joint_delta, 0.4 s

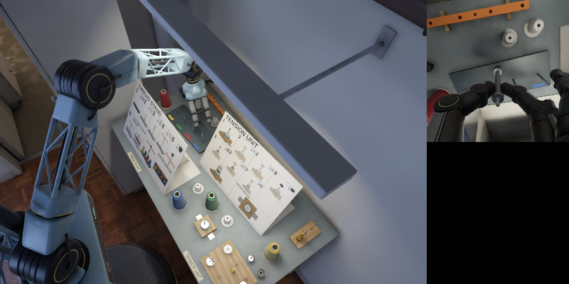R joints -45 47 -16 77 13 58 122, 715 461 957, 0 0 -100, -10 -100 0, 5, tips 0 -16 175, 30 95 176, 0 13 178, -30 95 176. Torso joints 491. Base. Camera 419 -375 1982, 23 51 -83, 90 -44 -2

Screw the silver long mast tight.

R486504474496526507603495t500518491m500470484r500500500 B500500500
